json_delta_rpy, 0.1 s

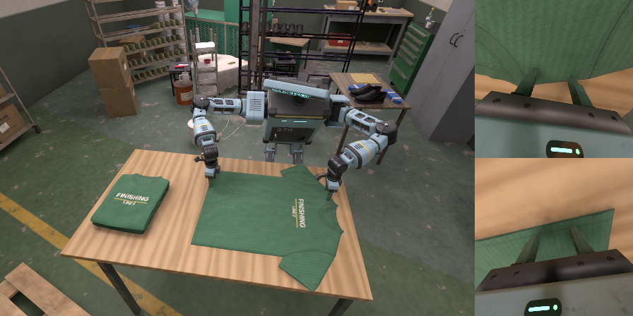R 462 -469 26, 0 0 -100, -100 10 0, 60. L 514 159 20, 0 0 -100, -100 9 0, 60. Base. Camera 1445 -286 1045, -76 -4 -65, -5 100 1

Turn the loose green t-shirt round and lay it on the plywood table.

{"right": {"position": {"x": -0.1, "y": 0.1, "z": -2.2}}, "left": {"position": {"x": 0.9, "y": -0.1, "z": -1.2}}}
